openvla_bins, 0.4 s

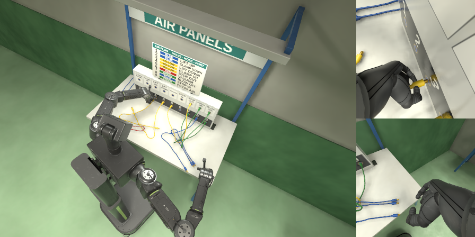R 152 325 1223, -47 3 88, 86 25 45, 14, tips 14 21 90, 14 58 91, 5 37 62, -9 34 56, -18 33 50. L -219 -167 1746, 70 27 66, 70 -9 -70, 3, tips 12 -28 90, 15 -49 93, 6 -38 53, -9 -36 47, -19 -35 43. Base. Camera 2212, 10 -58 -81

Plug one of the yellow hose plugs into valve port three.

128 128 128 128 128 128 44 128 128 128 128 128 128 128 128 128 128 128 128 128 128 128 129 125 129 128 128 128 0 128 128 128 128 128 128 128 128 128 128 128 128 128 128 128 128 128 128
